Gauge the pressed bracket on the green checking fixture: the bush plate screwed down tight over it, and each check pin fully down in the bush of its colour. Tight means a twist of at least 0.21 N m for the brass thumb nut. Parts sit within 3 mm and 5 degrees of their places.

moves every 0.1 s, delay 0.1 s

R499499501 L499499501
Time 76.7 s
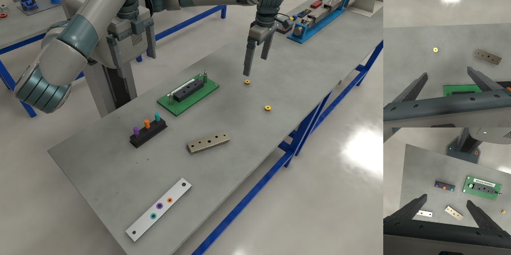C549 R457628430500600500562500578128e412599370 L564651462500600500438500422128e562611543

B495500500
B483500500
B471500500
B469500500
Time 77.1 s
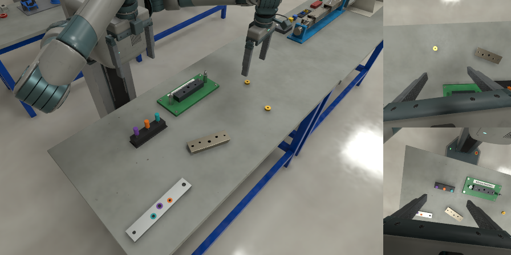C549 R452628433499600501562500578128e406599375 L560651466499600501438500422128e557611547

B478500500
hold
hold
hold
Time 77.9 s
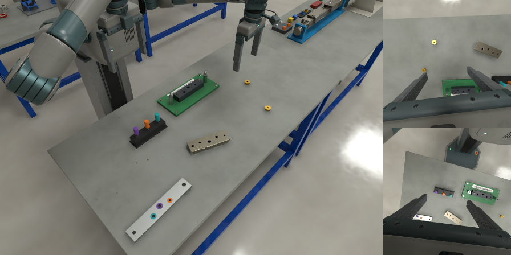C549 R447627438500600500562500578128e402599378 L554650470500600500438500422128e552611551

hold
hold
hold
hold
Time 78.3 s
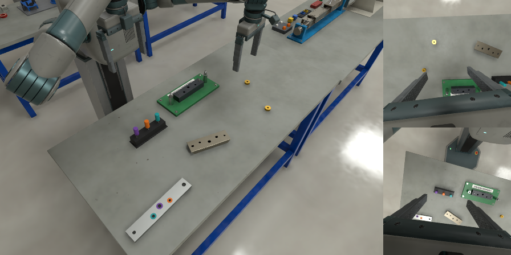C549 R447628437500600500562500578128e402599378 L555651470500600500438500422128e552611550

hold
L495504494500487500460e498491496
L491510487500473500460e495479494
L488514482500463500460e495483490
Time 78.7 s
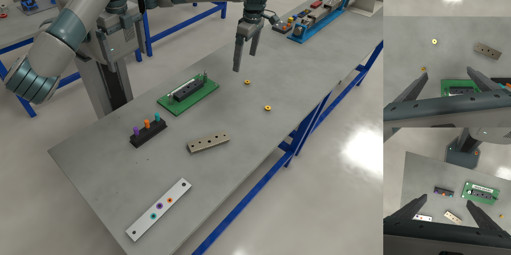C549 R447627438500600500562500578128e402599378 L554652469500600500445500417110e552610550

L487514481500459500479e495493485
L486515480500457500500
L486516480500456500500
L486516480499456500500
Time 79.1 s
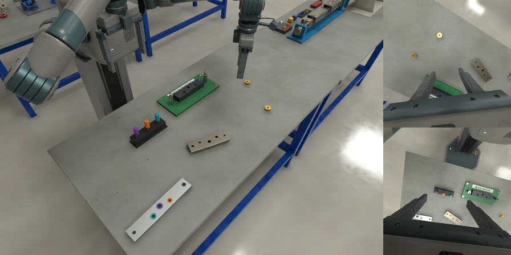C549 R447628438500600500562500578128e402599378 L549657461500600501493501400074e550605546

L486515480499456499500
L486515480499456499500
L485515480500456500500
L486516480500457500500
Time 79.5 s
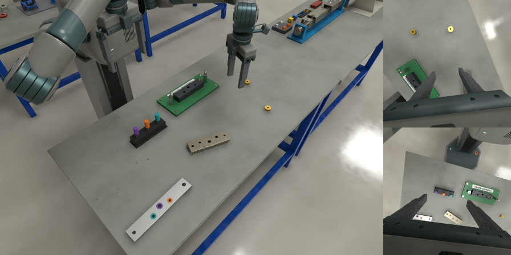C549 R447627437500600500562500578128e402599378 L544664453500600500554500416074e548608537

L486516479499457500500
L486515480499456500500
L486515480499456500500
L486515480500456500500
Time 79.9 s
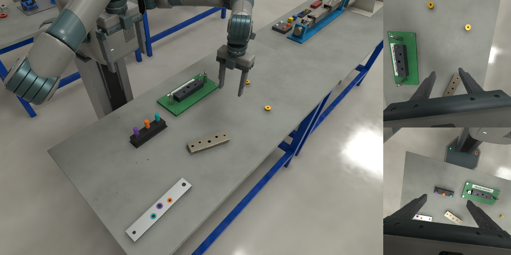C549 R447627437500600500562500578128e402599378 L540669446500600500587500450074e546609531

L486515480500457500500
L486515480499457499500e490504478
L486516480499456499500e490504480
L486515480499456499500
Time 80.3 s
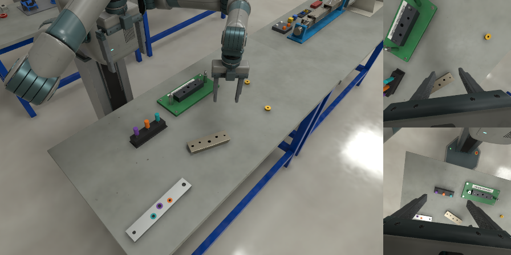C549 R447628437500600500562500578128e402599378 L534676437500600500599500510074e542611522

L486515480500456500500
L486516481500457500500
L486516480499457500500
L487516481499456500500
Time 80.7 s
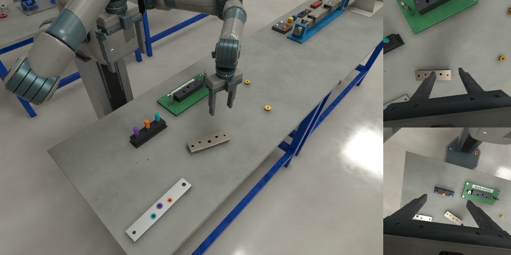C549 R447628437500600500562500578128e402599378 L529682429500600501579500561074e538614514

L487516481499456500500
L487517481500456500500
L487517481500457499500
L487517481500457499500
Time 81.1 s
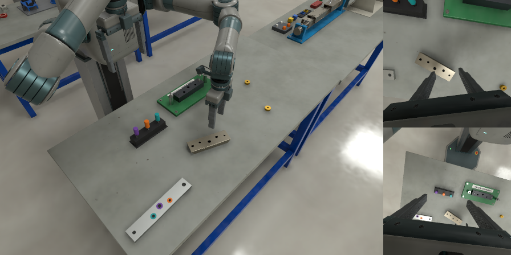C549 R447627437500600500562500578128e402599378 L524689422500600501535500594074e533617507

L487518482499456499500
L488519484499456500500
L489520485499458500500
L491518488499467500500
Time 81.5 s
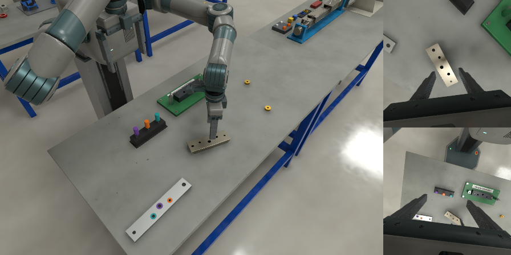C549 R447627437500600500562500578128e402599378 L520696415500600500481500598074e528621500

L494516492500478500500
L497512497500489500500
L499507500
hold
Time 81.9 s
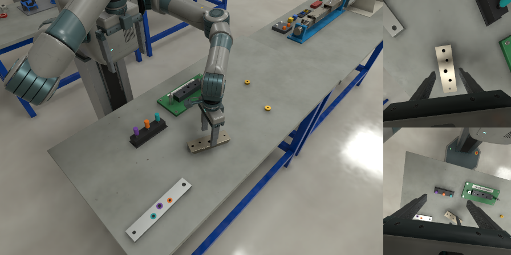C549 R447628437500600500562500578128e402599378 L518701413500600500462499592074e525624497

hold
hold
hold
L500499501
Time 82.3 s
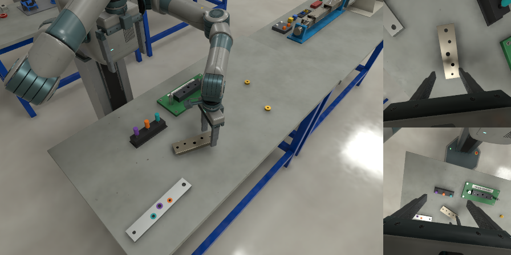C549 R447627437500600500562500578128e402599378 L518701413500600500462500592074e526624497

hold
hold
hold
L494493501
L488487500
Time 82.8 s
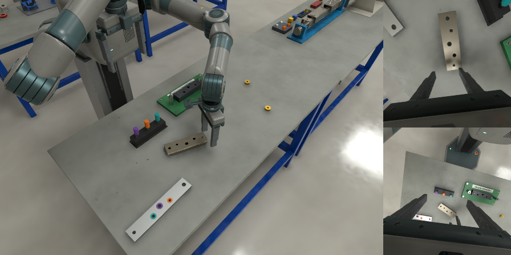C549 R447627437500600500562500578128e402599378 L518701413500600500462500592074e525624497

L476487499
L467491498
L465499498
L471503498
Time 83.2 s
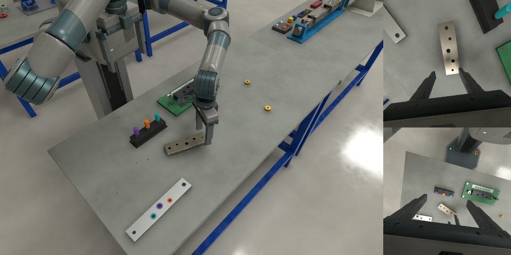C549 R447627437500600500562500578128e402599378 L511698412500600500462500592074e524622496

L481507500
L489508501
L495507501
L498504501
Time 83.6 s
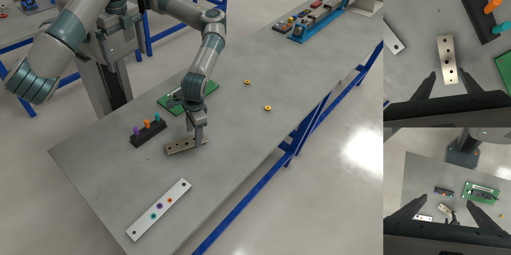C549 R447628437500600500562500578128e402599378 L503701411500600500462500592074e522623494

hold
hold
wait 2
L500499502
L500498503
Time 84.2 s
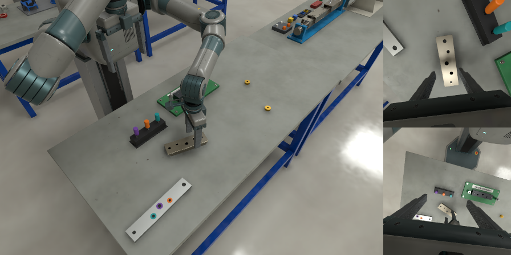C549 R447627437500600500562500578128e402599378 L503701411500600500462500592074e522624494

hold
hold
hold
L491499500
L482500499500499500500
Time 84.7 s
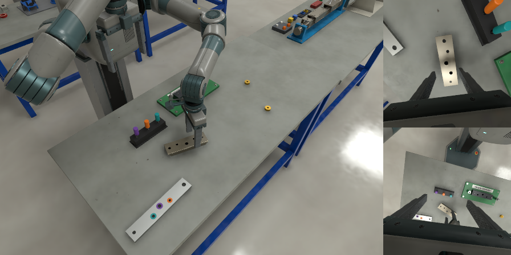C549 R447627437500600500562500578128e402599378 L503701411500600500462500592074e522624494

L479508499
L483517500
L490523500
L496521501
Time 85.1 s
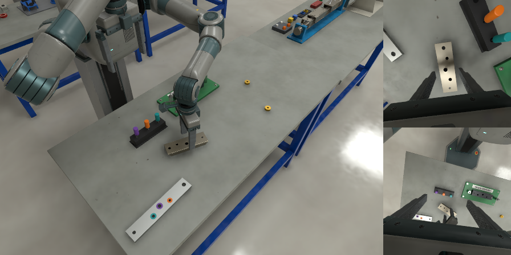C549 R447627437500600500562500578128e402599378 L496705411500600500461500592074e519627492

L499513501
hold
hold
L500499502500500500467
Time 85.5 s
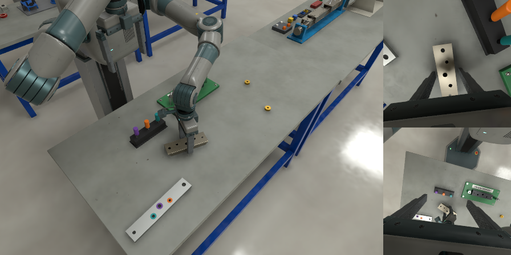C549 R447628437500600500562500578128e402599378 L495710410500600500461500592074e519629491

hold
hold
hold
hold
hold
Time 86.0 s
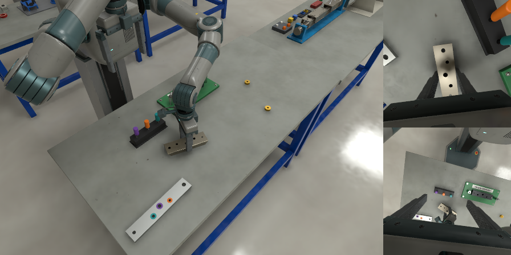C549 R447627437500600500562500578128e402599378 L495710411500600500461500592053e519629491

R498510497e489504496 L500488502500506500500
R496522492e476506492 L500476503500514500500
R492539485e460506490 L500461506499526500500
R488551481e448505489 L499453512499535500500
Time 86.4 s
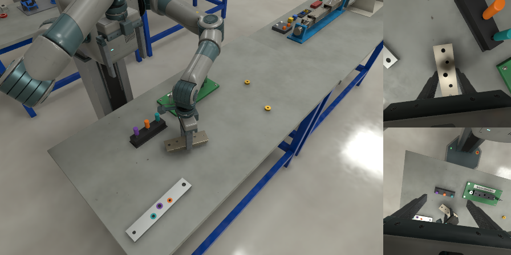C549 R446635434500600500562500578128e395600376 L496704411500600500476500597053e520625492

R486561477e447515489 L499453521500541500500
R486564475e455529490 L500457530500542500500
R488563475e462538491 L501467539500543500500
R489559477 L502475545500543500500
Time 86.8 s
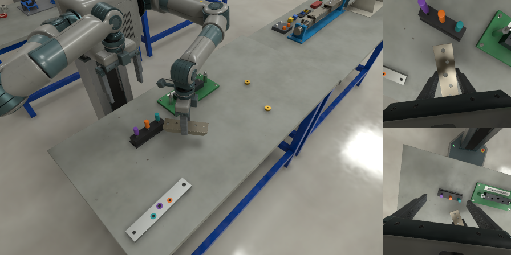C549 R441658425500600501562500578128e378608372 L496688420500600499528501596053e527616500

R491546483 L501483549501543500500
R493532489 L500489551501543500500
R496516495 L500494553501543500500
L501497553501543501500
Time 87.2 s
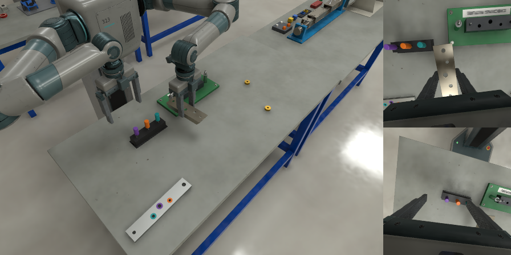C549 R438672419500600501562499578128e370617371 L496684438501600499574500567053e537613513

L501498553501543501500
L501499552501543500500e519501535
L500499552501543500500e518501536
L500499552501542500500e517502537
